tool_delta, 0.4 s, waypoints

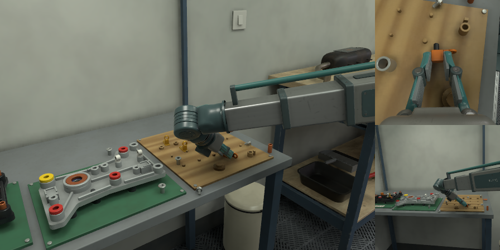R 112 441 833, 51 67 54, 72 0 -69, 20. Base. Camera 464, -1 38 92, 100 1 0

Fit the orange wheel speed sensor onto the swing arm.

R505478430494480485480 B499500500
